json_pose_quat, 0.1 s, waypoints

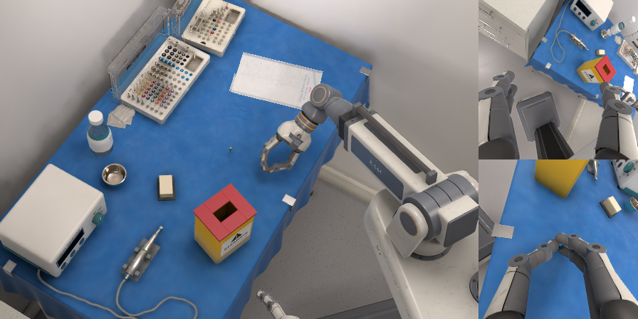R 306 -503 57, 66 30 -68, 69 -61 40, 0, tips 0 -7 145, 12 3 145, -12 7 147. L 510 -10 350, 32 -44 -84, -32 -88 35, 126, tips 0 75 145, 12 -74 147, -12 -74 147. Camera 734 295 1682, -19 -45 -87, -96 28 7
{"right": {"position": [0.306, -0.503, 0.057], "rotation": [0.031, 0.804, 0.443, 0.396], "gripper": 0.000, "thumb": [0.000, -0.007, 0.145], "index": [0.012, 0.003, 0.145], "middle": [-0.012, 0.007, 0.147]}, "left": {"position": [0.510, -0.010, 0.350], "rotation": [0.209, 0.950, -0.124, 0.195], "gripper": 0.126, "thumb": [0.000, 0.075, 0.145], "index": [0.012, -0.074, 0.147], "middle": [-0.012, -0.074, 0.147]}}

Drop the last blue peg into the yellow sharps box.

{"right": {"position": [0.347, -0.479, 0.140], "rotation": [0.019, 0.790, 0.467, 0.397], "thumb": [0.000, -0.001, 0.142], "index": [0.012, 0.002, 0.144], "middle": [-0.012, -0.002, 0.144]}}
